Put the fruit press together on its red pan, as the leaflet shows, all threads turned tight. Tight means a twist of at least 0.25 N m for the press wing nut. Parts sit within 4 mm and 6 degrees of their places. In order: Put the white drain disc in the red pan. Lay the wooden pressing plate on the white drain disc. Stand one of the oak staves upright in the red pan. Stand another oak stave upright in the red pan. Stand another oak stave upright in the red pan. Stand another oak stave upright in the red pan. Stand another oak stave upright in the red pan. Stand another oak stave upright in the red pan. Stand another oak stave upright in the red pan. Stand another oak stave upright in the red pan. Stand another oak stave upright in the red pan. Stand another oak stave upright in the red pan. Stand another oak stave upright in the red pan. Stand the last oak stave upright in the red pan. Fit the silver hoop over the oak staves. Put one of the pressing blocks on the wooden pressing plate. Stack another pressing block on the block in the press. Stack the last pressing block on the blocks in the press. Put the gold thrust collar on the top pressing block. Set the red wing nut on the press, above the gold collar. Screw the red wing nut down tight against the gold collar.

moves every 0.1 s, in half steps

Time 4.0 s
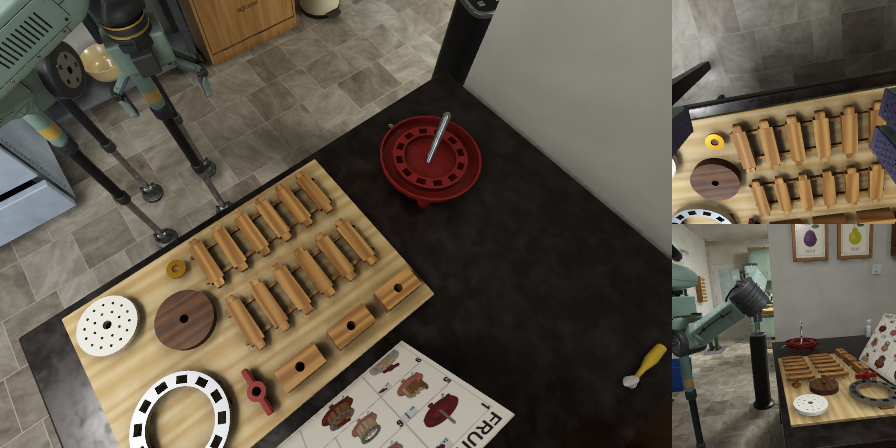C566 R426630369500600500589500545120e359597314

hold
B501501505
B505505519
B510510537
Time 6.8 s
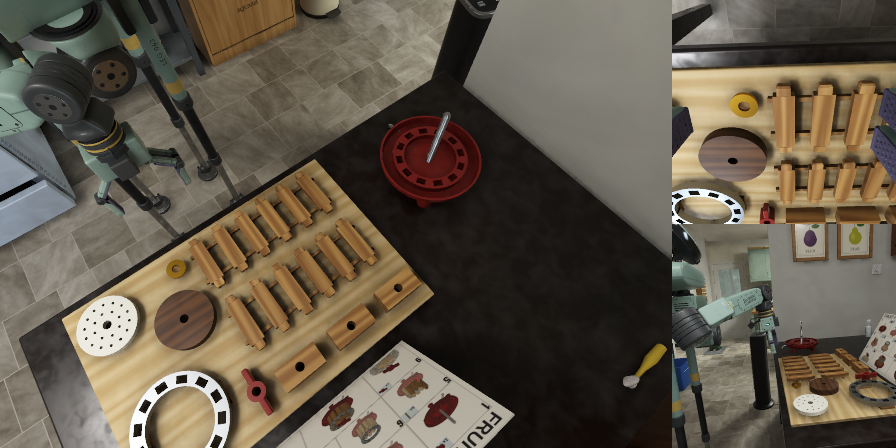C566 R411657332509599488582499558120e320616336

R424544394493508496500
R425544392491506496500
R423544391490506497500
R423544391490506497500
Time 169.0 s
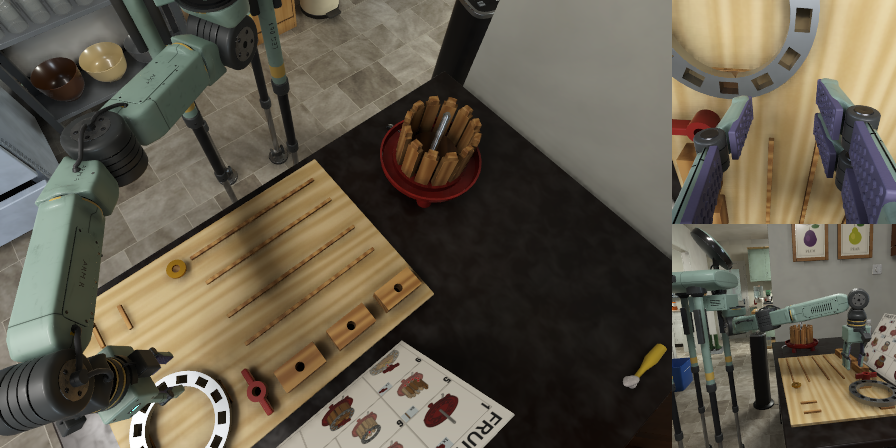C566 R427666252507600506432500573045e410622336

R400546449484462514500
R431554463489474512500
R466556481494486507500
R492538492
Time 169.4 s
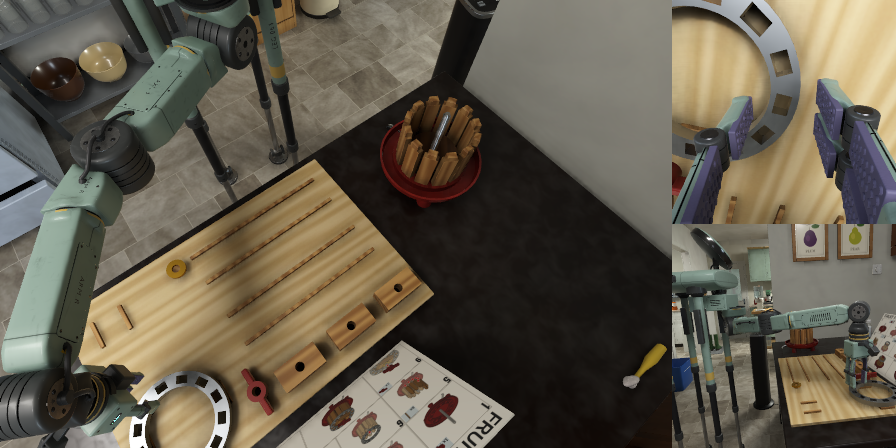C566 R416677246501600501421500561045e411626335

R497514497
hold
R500500500
hold
hold
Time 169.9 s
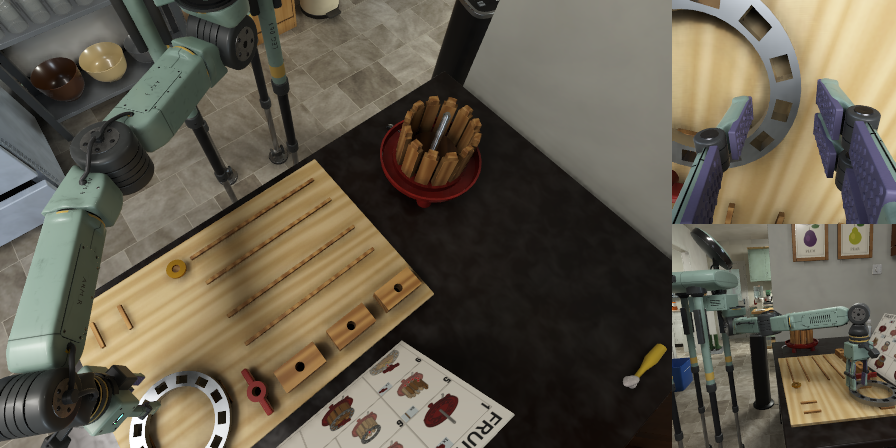C566 R416677245500600500421500561045e410627335

hold
R499502502
hold
hold
hold
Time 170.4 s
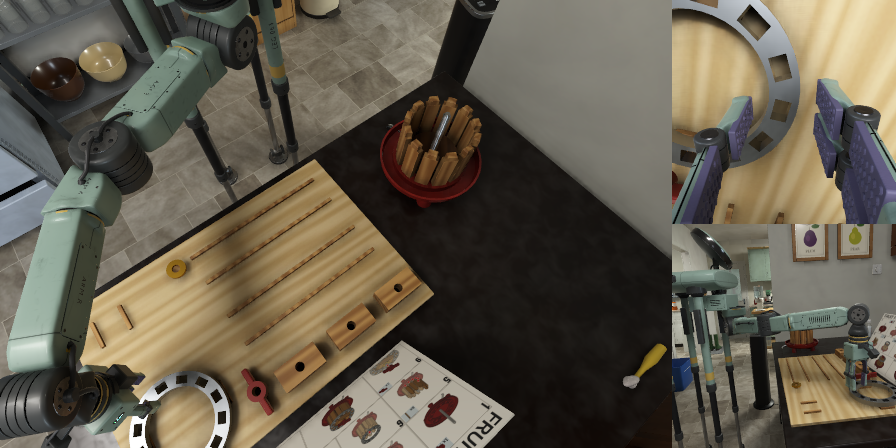C566 R415677246500600500421500561045e410627335

R501516498498500499500
R499532498
R498546499
R500544500
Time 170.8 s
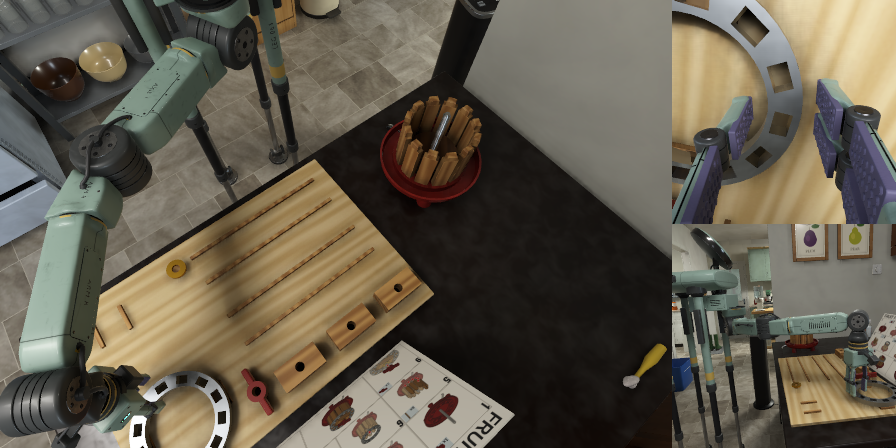C566 R415684245500600500421500561045e408630335

R500536500500502500500
R500526500
R500512500
hold
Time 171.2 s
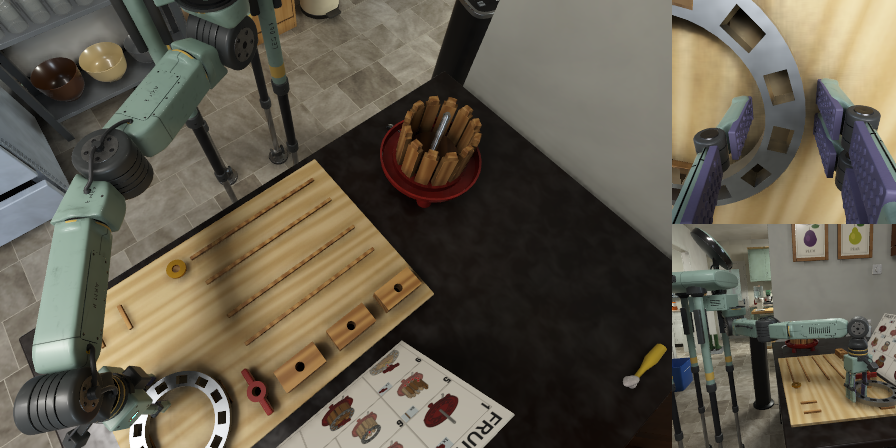C566 R415688245500600500421500562045e407632336

hold
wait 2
R500500500500500500460
R500500500500500500460
R500500500500500500460
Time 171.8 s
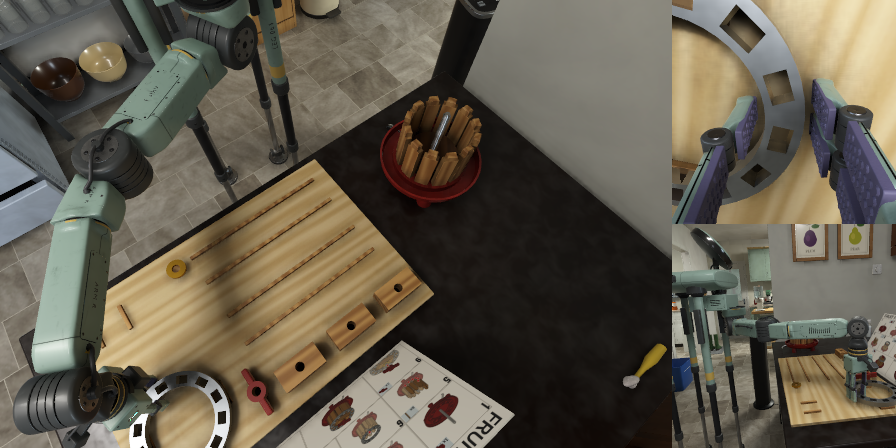C566 R415688245500600500421500562039e407632336

R500500500500500500461
hold
hold
hold
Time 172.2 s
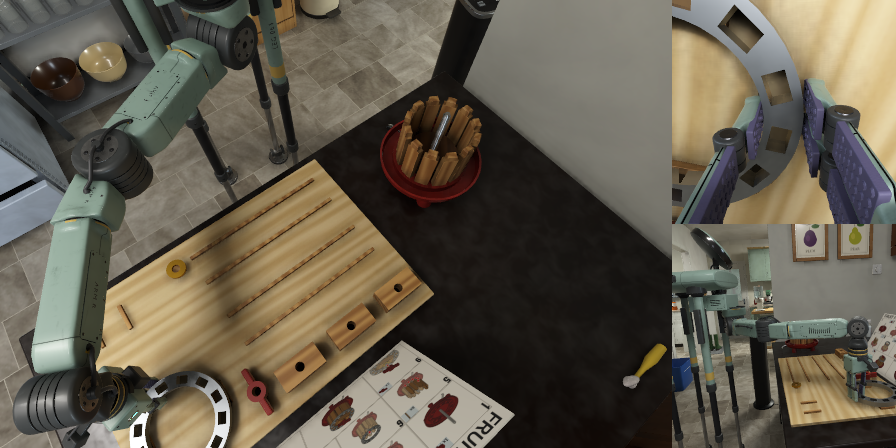C566 R415688245500600500421500562027e407632336

hold
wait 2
R504472501
R508446508
R531434533
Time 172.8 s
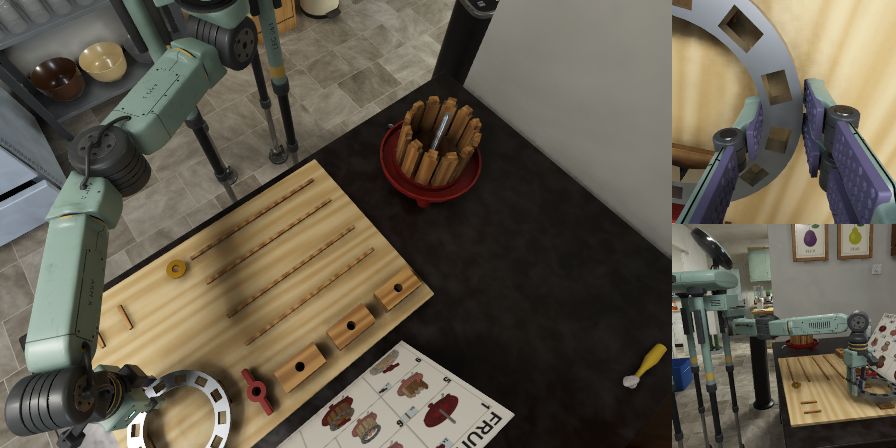C566 R417682247499600500421499562027e407630336

R552440561
R574450581
R582456591e439492538
R588460597
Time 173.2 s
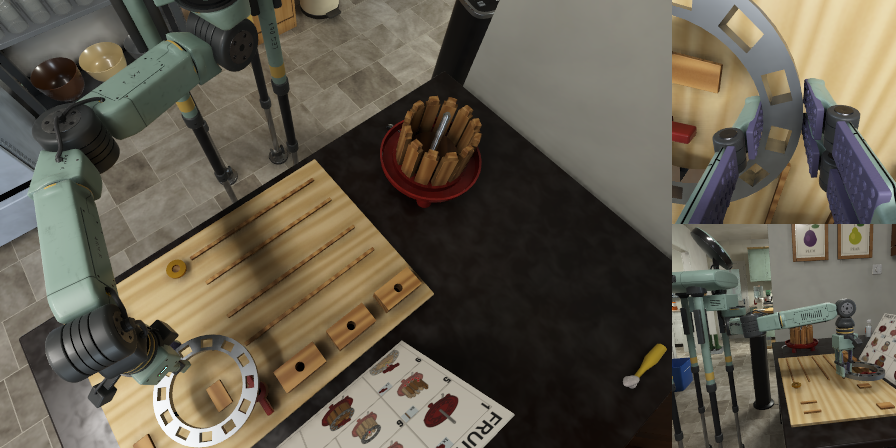C566 R431673263499600499421500562027e394626343

R588458597
R588458597
R586458597e485462519
R586460597e491450518
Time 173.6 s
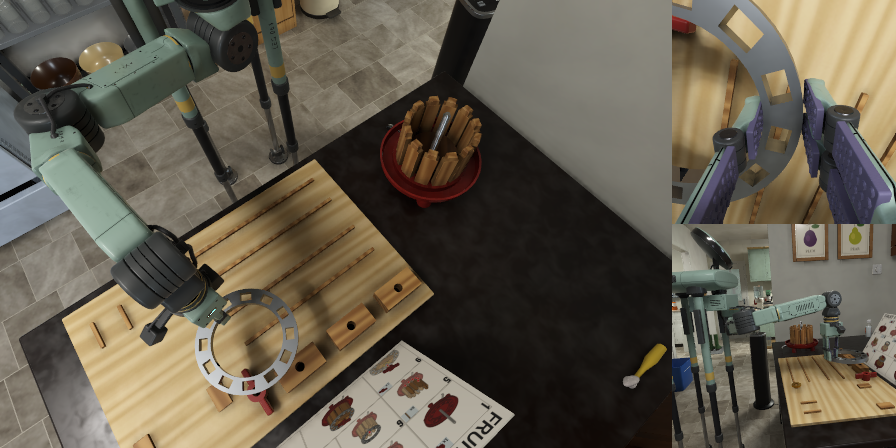C566 R447666280499600499421500562027e388621347

R588460599
R588460597
R590458598
R588458597
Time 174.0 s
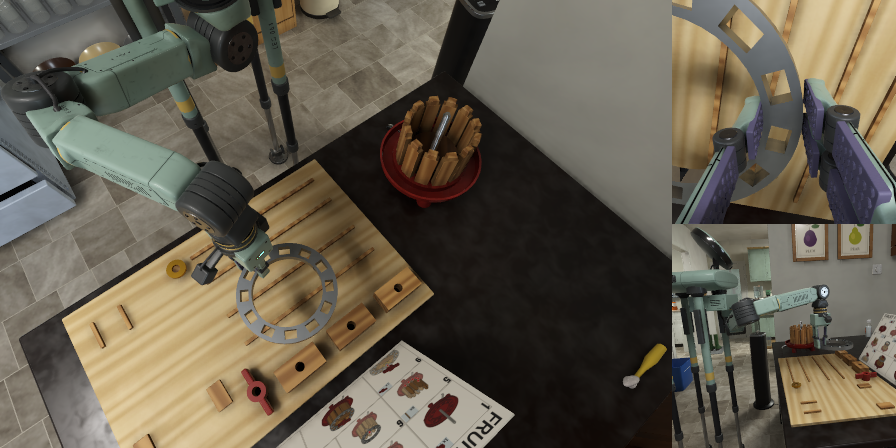C566 R467658303499600499421499562027e390613349

R588458597
R590460598
R590460598
R588460597e553478479
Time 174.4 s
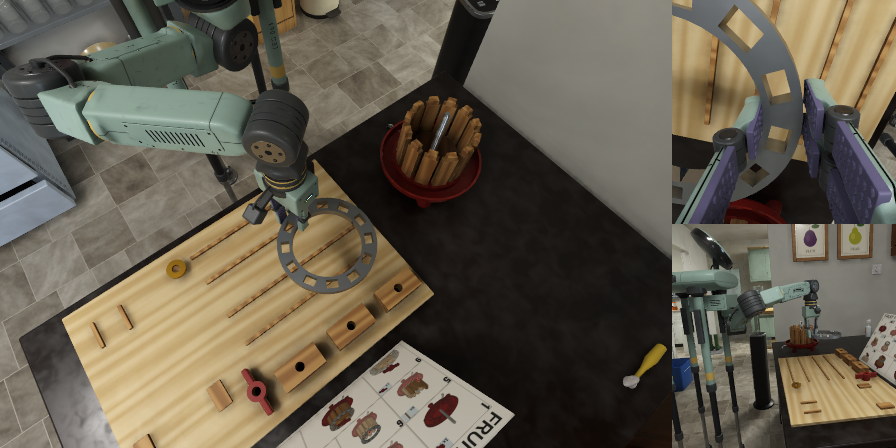C566 R484650323499600499421499562027e398605347

R588460597e560484474
R589460595e568476478
R590460598
R587466595
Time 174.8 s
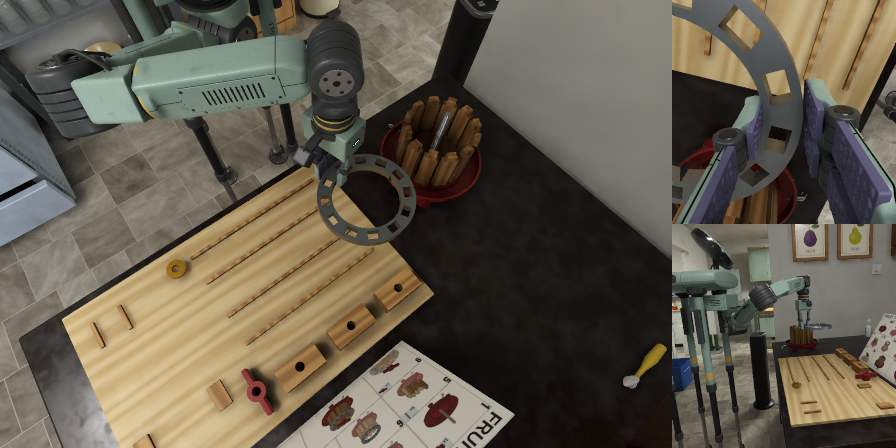C566 R502643342499600500421499562027e412599342

R586472597e586472487
R588478597e592480487
R585482594e602498483
R582486591e604502488
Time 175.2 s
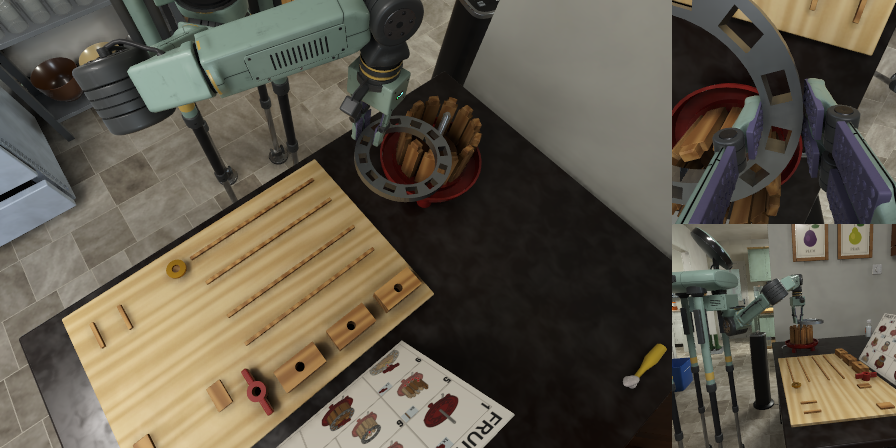C566 R519639362499600500421499562027e431594340

R584490592e605492500
R582496590e600480514
R580498589e607498511
R575506584e603512510
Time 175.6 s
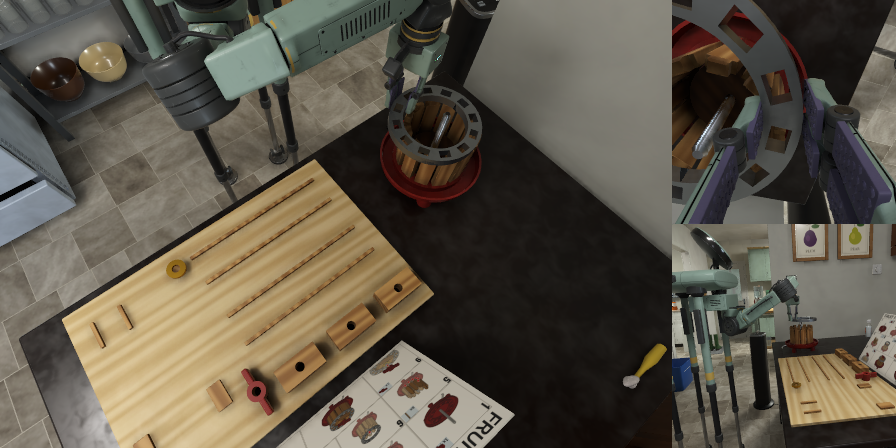C566 R536638380499600500421499562027e454593341

R568520573e589510515
R544536546e553508512
R521548522e523514500
R503536503
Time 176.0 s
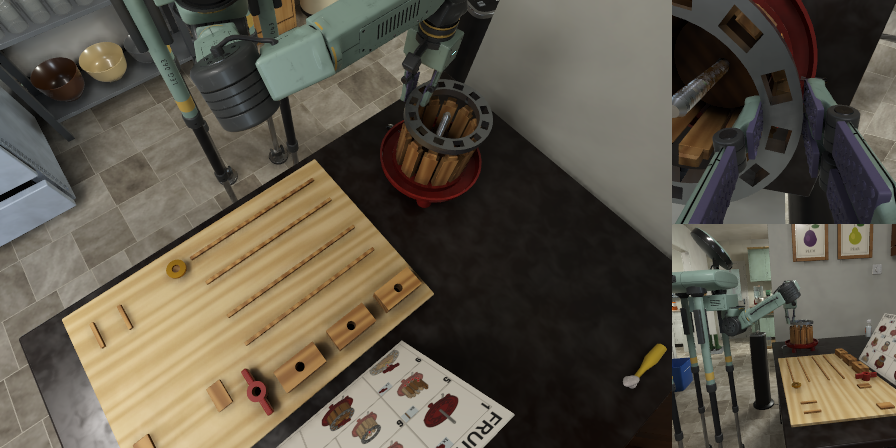C566 R544647389499600500421499562027e467595343

R499516498
hold
hold
R498502499497500497500
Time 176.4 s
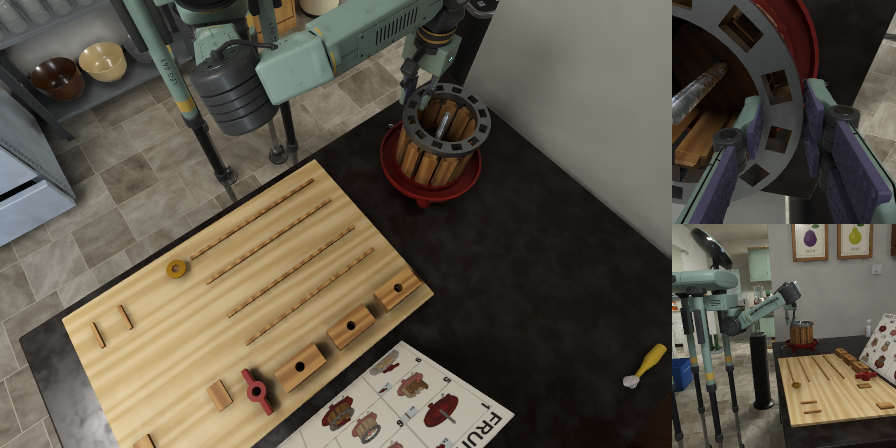C566 R544648388499600500421499562027e467596342

R498504499493500494500
R498506499494500492500
R499506498
R499510498
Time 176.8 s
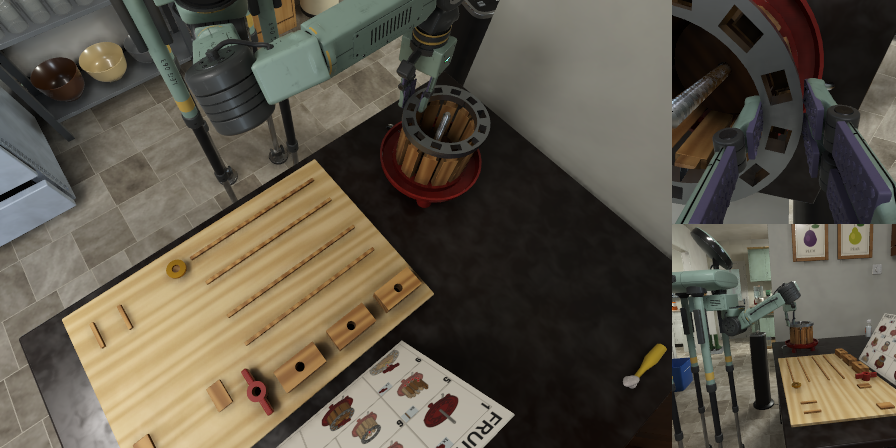C566 R543649388502600498421503562027e466596342

R500512500
R500514500497500497500
R500514500
R500514500
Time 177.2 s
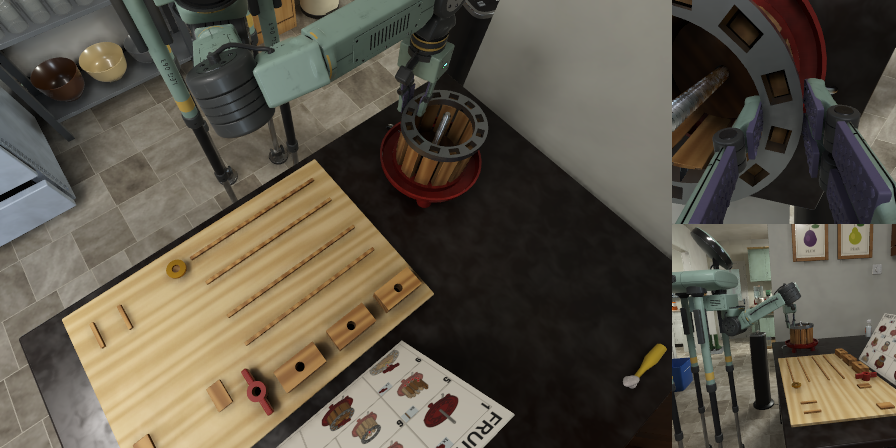C566 R543653388503600497421504562027e465597341

R500514500
R500508500
R500502500
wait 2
R500502500500500500510
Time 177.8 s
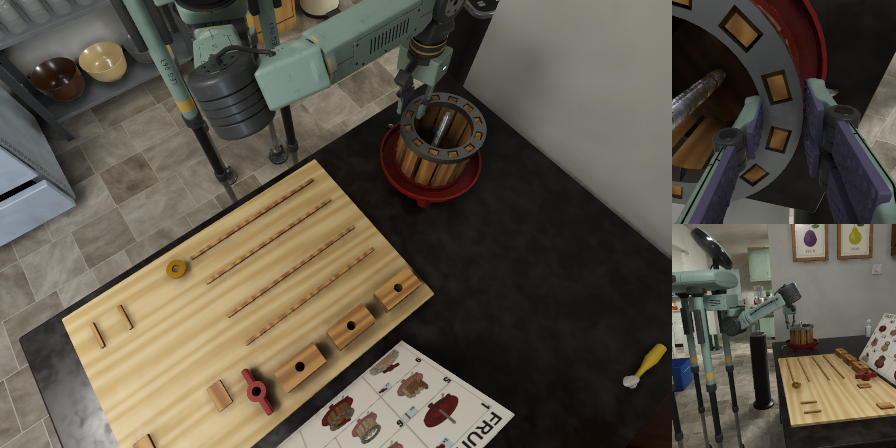C566 R543654388503600497421504562027e466598341

hold
hold
hold
hold
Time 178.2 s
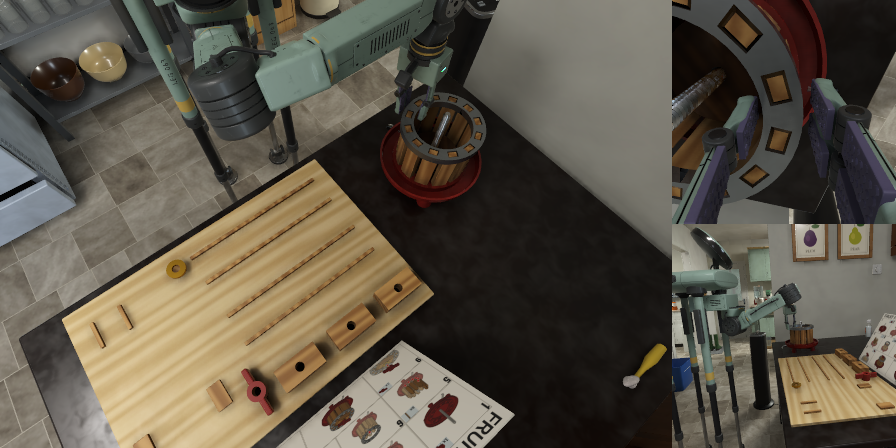C566 R543655388503600497421504562037e466598341

hold
hold
hold
R500476492500500500525
R497454479
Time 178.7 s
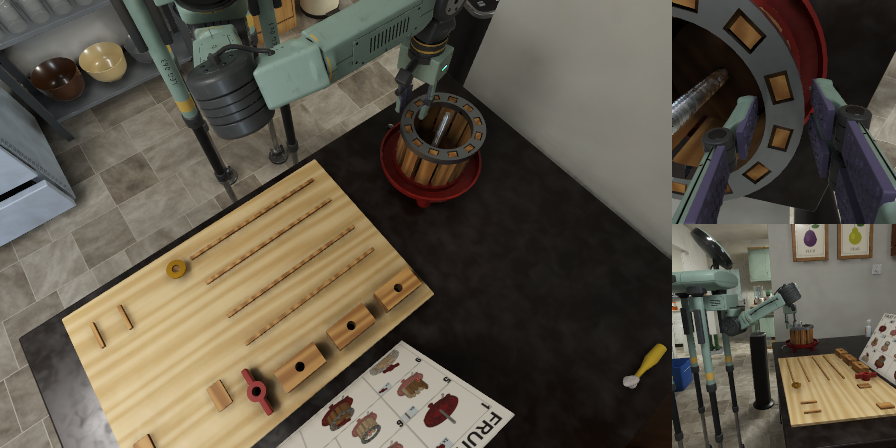C566 R543652387503600497421504561040e465597341

R495444441500504500500
R491456400501508502500e456506487
R489478375501510502500e450520479
R486496370502510501500
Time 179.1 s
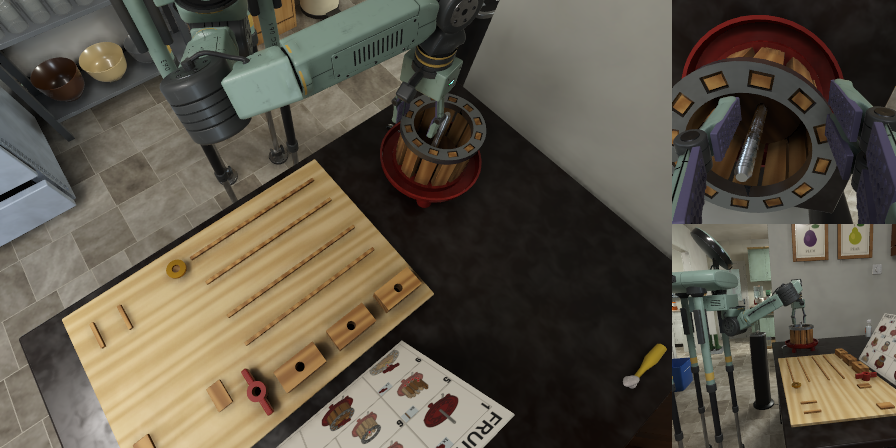C566 R541644367502600498425503566062e457598339

R487514368500512500500
R488528373499512502500
R488540371499510502500
R488544373500510500500
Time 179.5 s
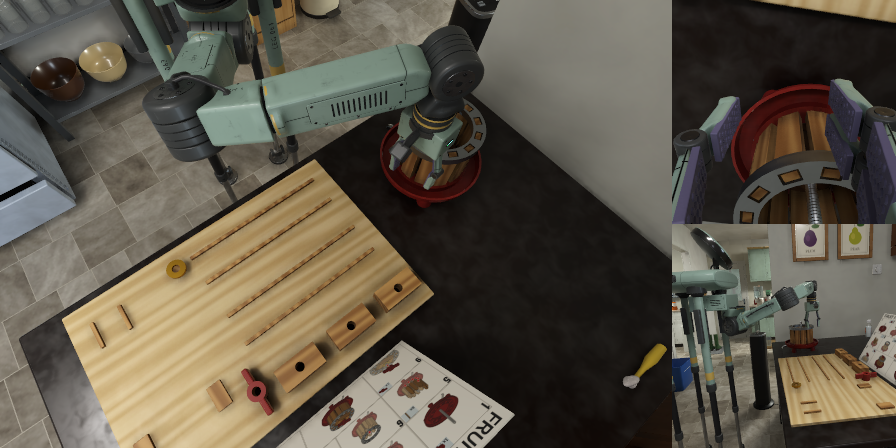C566 R539650341501600499430502571062e450603336

R488546373500510500500
R487546375499510502500e495538486
R490548373499510502500
R490548378500510500500
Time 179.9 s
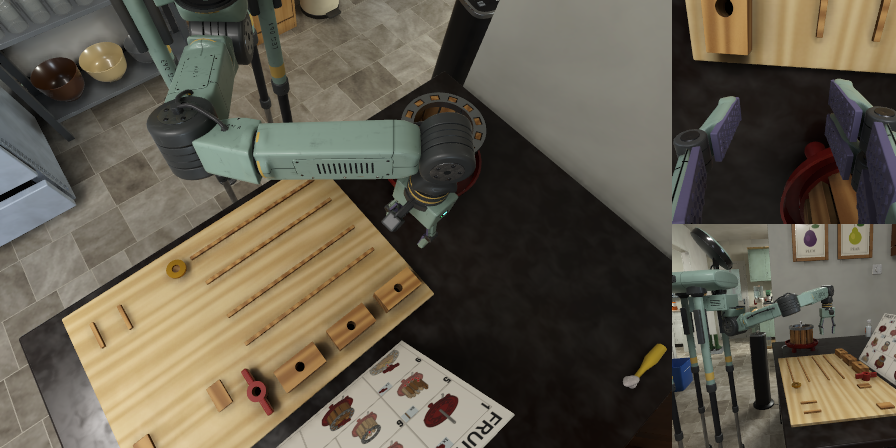C566 R536659315500600500435500576062e448610333

R489550382500510500500
R489556390498510499500
R495562424
R499560465
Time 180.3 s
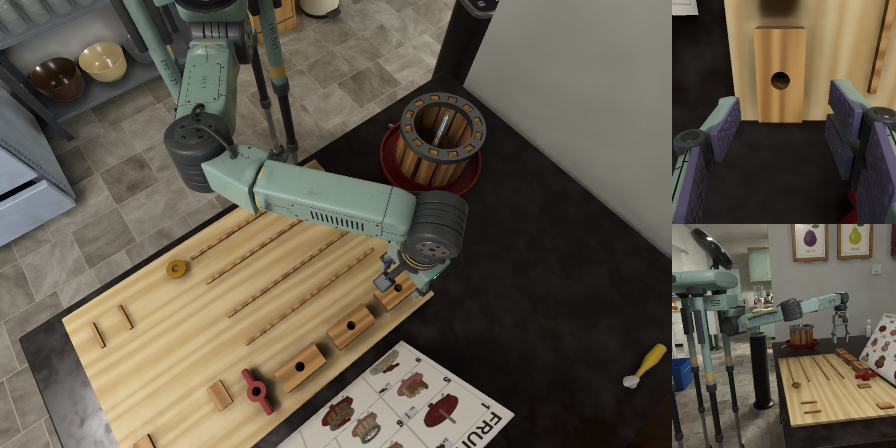C566 R534671297500600501439500579062e451617331

R503540490498500499500
R502514499
hold
hold
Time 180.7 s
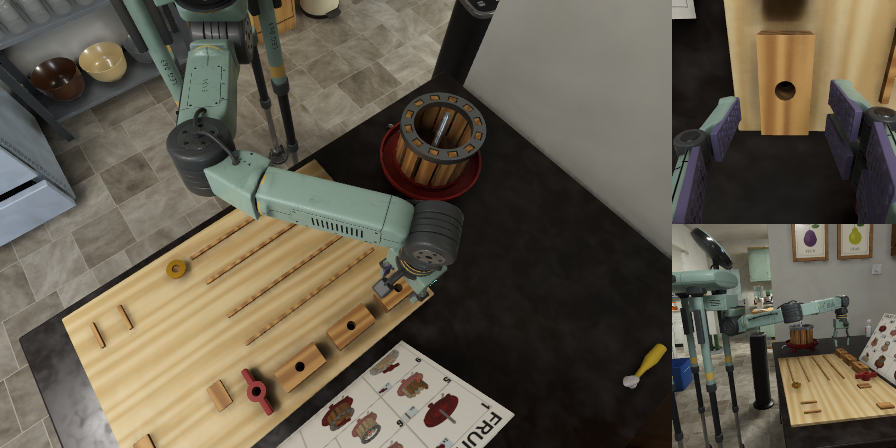C566 R534674296500600500439500579062e451620331

R499516502
R499532502
R499544502
R500542500
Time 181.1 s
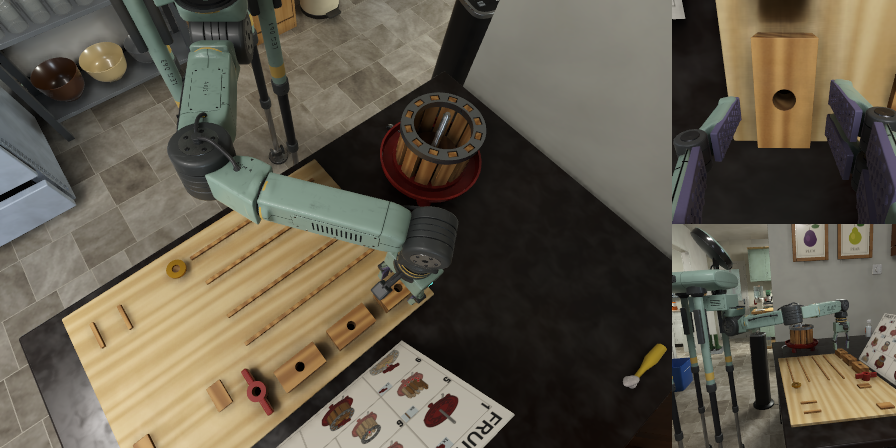C566 R534681296500600500439500579062e450622330

R500532500
R500520500
R500510500
hold
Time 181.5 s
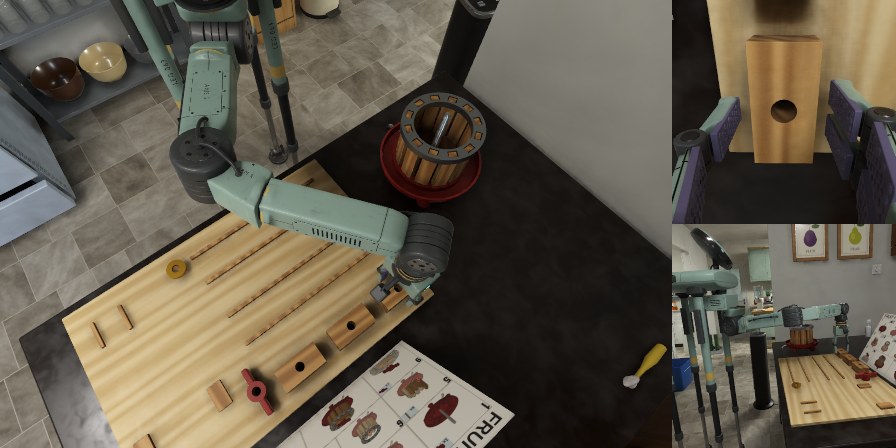C566 R534684296500600500439500579062e450624330

hold
R500500500500500500460
R500500500500500500460
R500500500500500500460
R500500500500500500460
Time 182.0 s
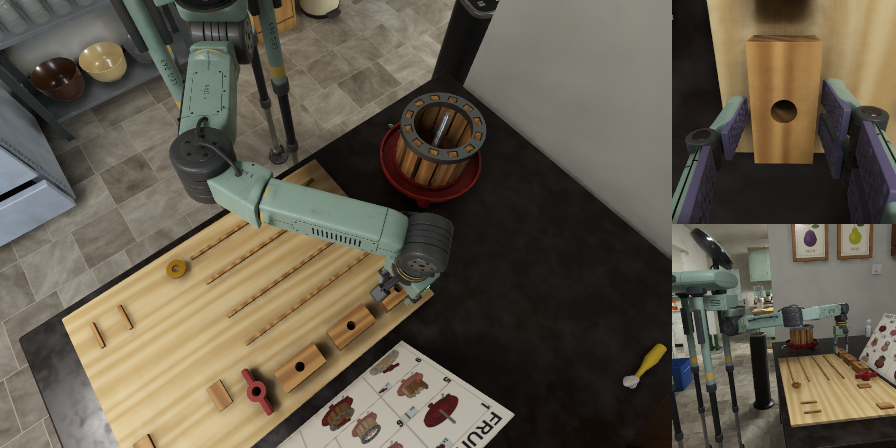C566 R534684296500600500439500579048e450624330

R500500500500500500460
R500500500500500500490
R500500500500500500490
R500500500500500500490
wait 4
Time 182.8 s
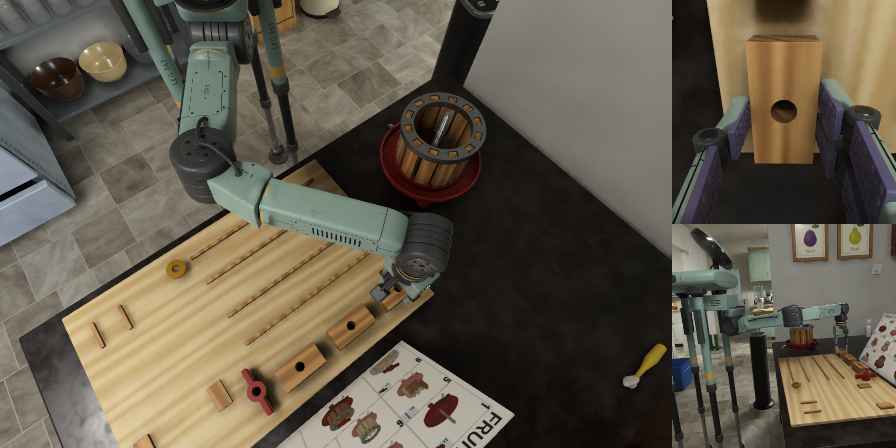C566 R534684296500600500439500579045e450624330

R499472502
R502442509
R513418538
R523414572
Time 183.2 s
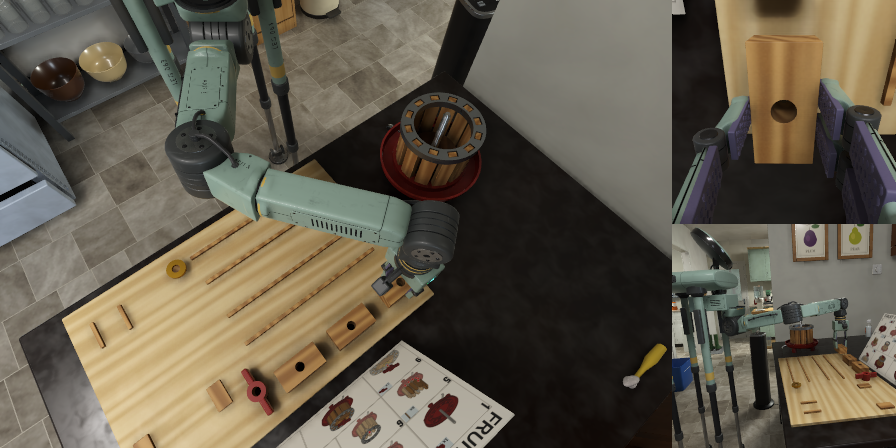C566 R535675299501600500439500579045e450620331

R531414597
R531416603
R534418606e525458515
R533418606e531460516
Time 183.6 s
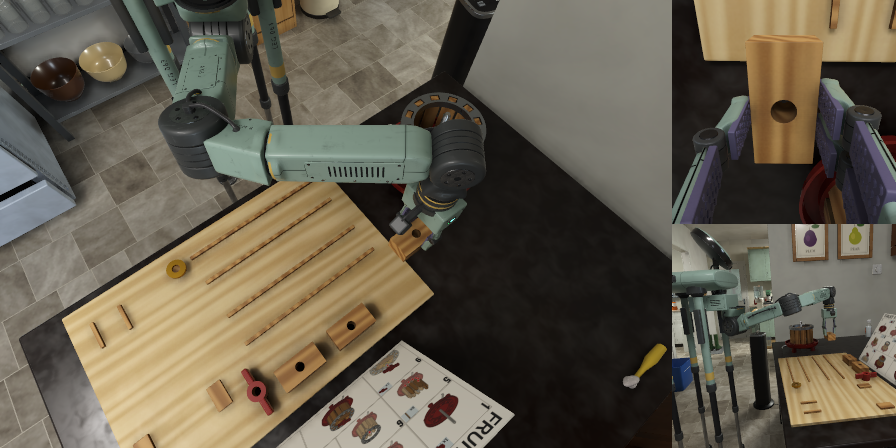C566 R540660317501600499439501579045e452610334

R534418608
R532420607
R533422606
R534428606
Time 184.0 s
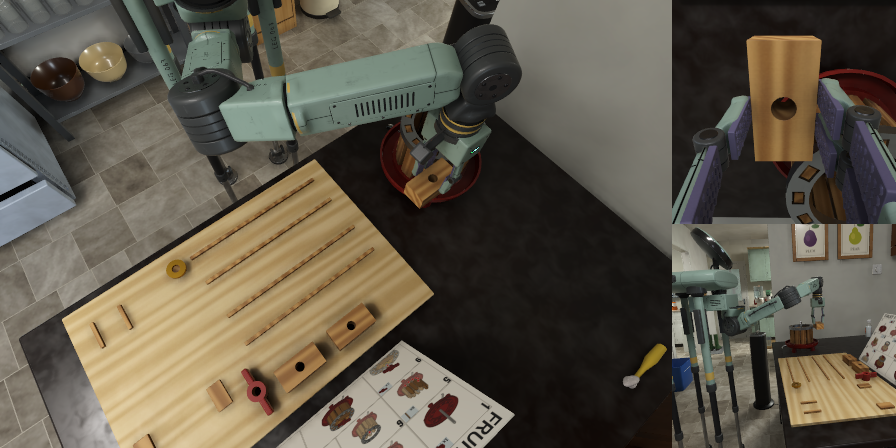C566 R548642341500600499439501579046e459600338

R534438608
R531454603
R532472601
R529492594
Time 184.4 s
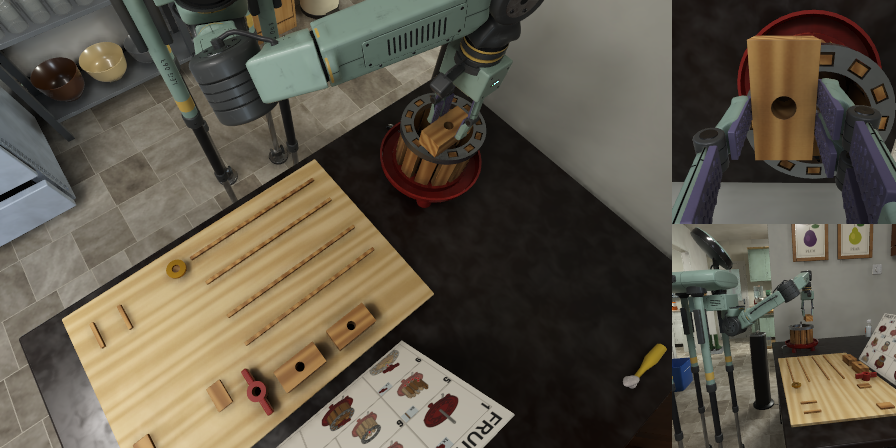C566 R554631362500600499439501579046e469593345

R527506586
R523510572500500500500
R512506542e523504508
R504502516
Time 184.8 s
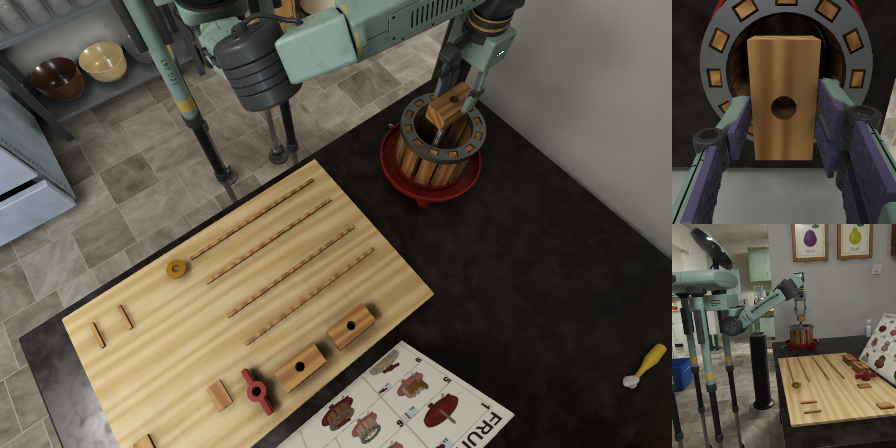C566 R559633377500600499439501579046e476592348

hold
hold
R500502500502498501500
R500506500
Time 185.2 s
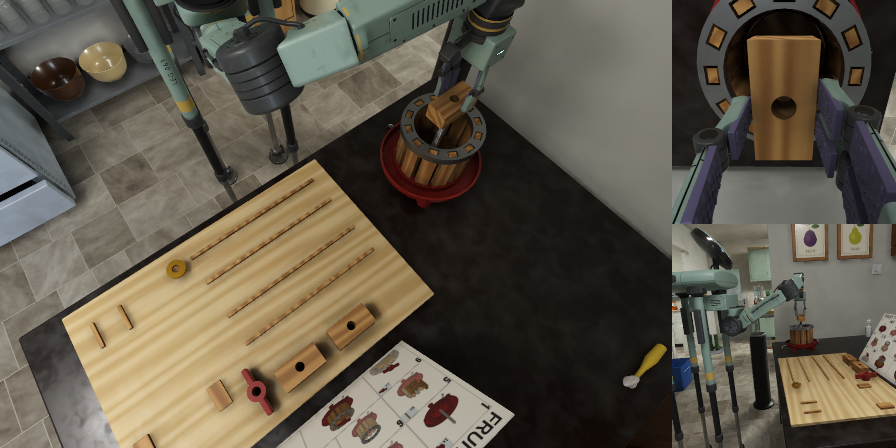C566 R559633377500600500439500579046e476593348

R500508500
R502510501
R502512501502500499500
R500518500
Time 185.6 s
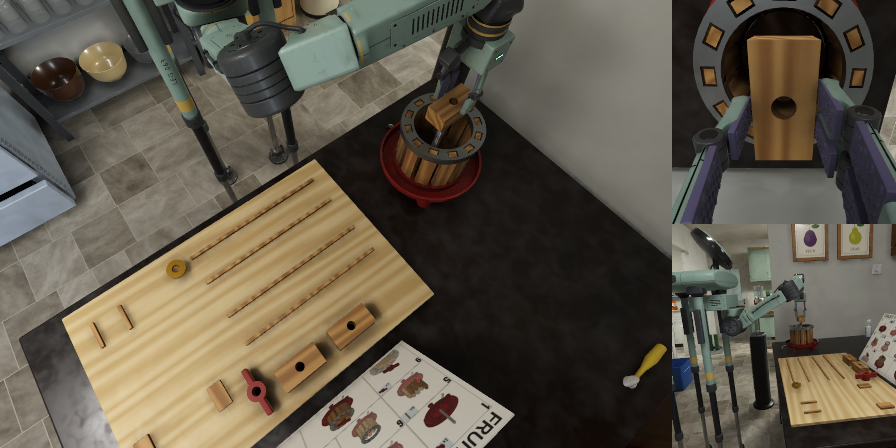C566 R559635377500600501439499579046e476594347

R500524500
R501534502
R501538502
R501546502
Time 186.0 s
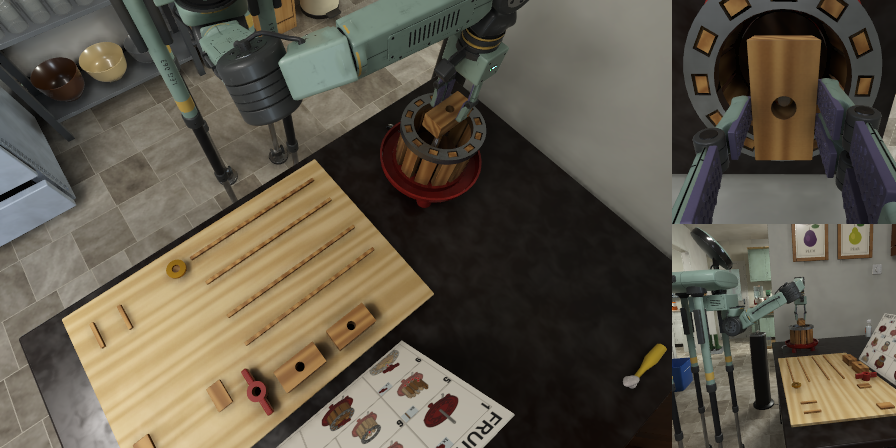C566 R559640377500600501438499579046e475596346

R504560501
R504572501
R501578502500498500500
R501576502
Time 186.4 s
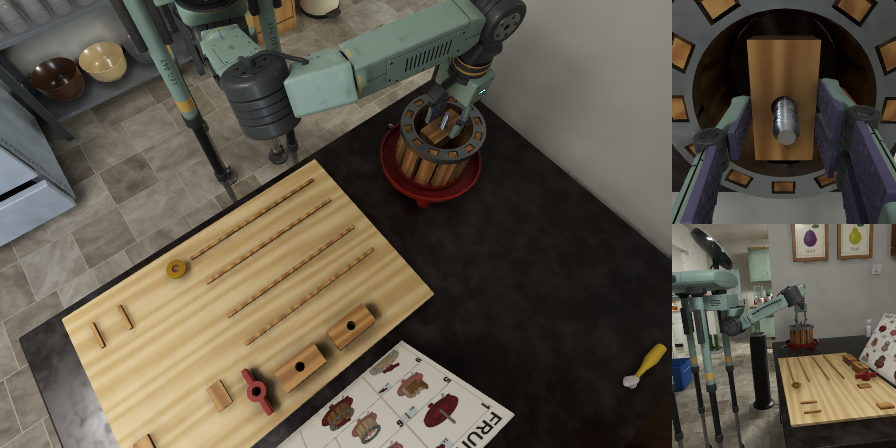C566 R559653376500600501438499579046e475601343

R501566502e502536486
R501558502
R501544502
R501530502
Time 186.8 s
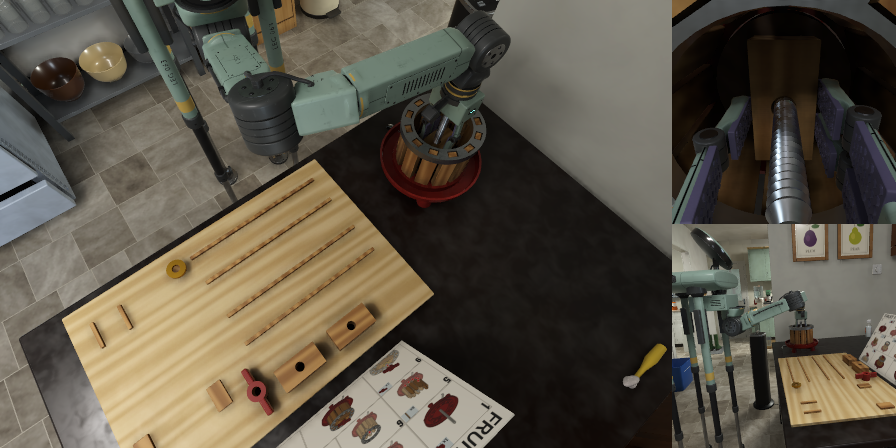C566 R559667377499600501438499578046e476607341

R501514502
hold
hold
R500508500502500499510
R500508500502500499509
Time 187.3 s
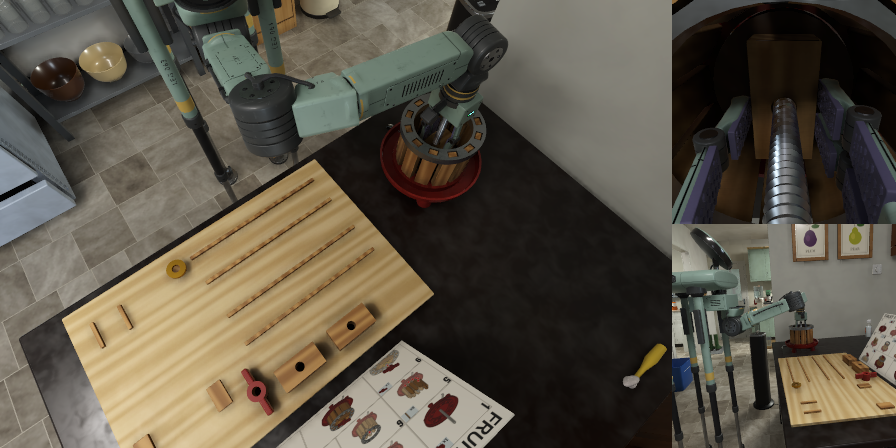C566 R559668377500600501438499578046e476608341

hold
hold
hold
hold
hold
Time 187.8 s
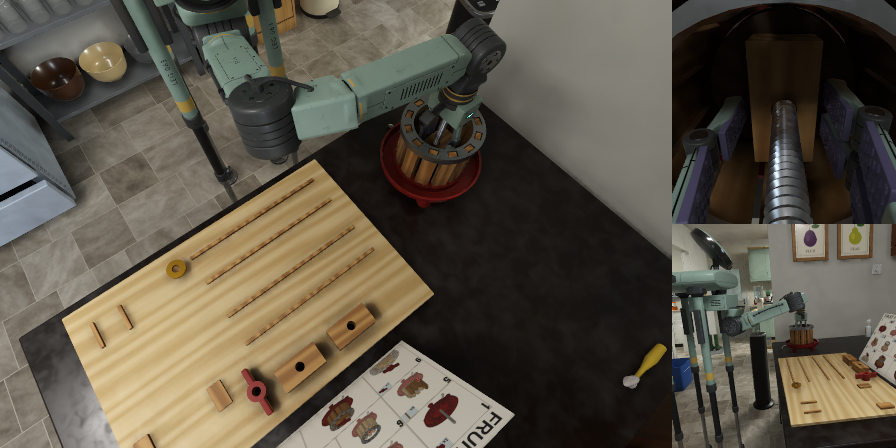C566 R559669377500600502438499578055e476608340

hold
R500470500500500500507
R500436500
R500410500
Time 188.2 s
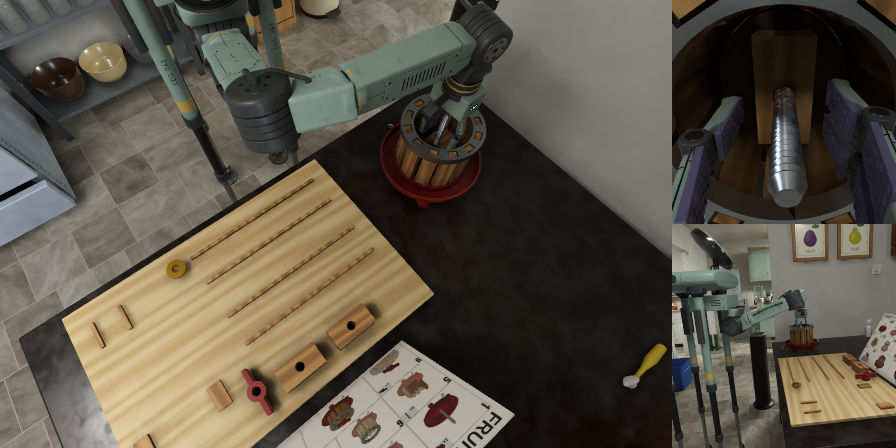C566 R559660377501600502438499578061e475605341

R499406498
R496406491
R490418477
R470458441e464492489
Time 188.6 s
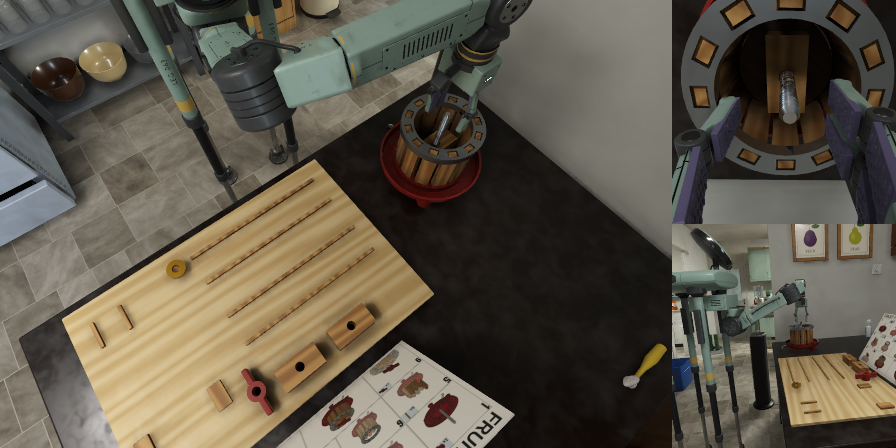C566 R558643374501600502438499578062e473597344

R453502403498502501500e438514469
R442530382
R440532379
R440532381
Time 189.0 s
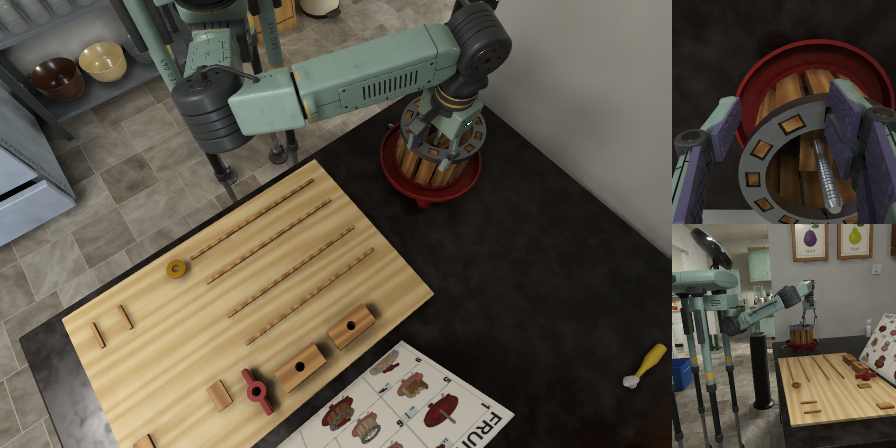C566 R548647354500600501438499579062e460601338

R440532379
R442532382
R440532379
R440532381e450532487
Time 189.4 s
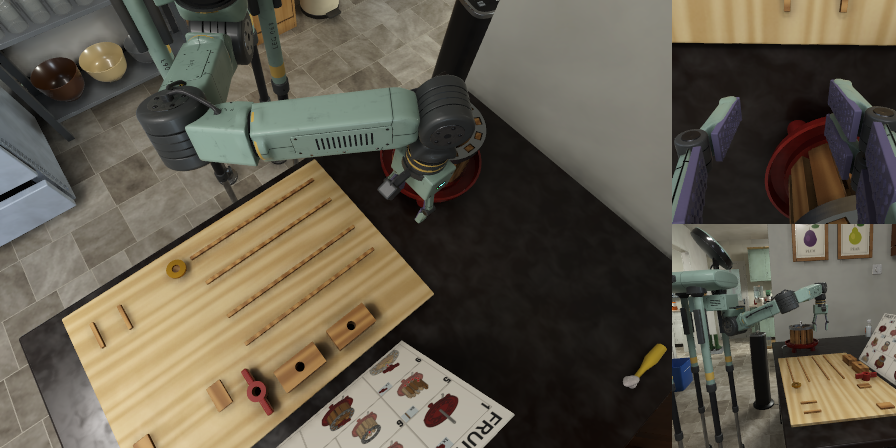C566 R534654326500600501438499579062e446606334

R440532381e455532488
R442532382
R444530382498502499500
R441530384
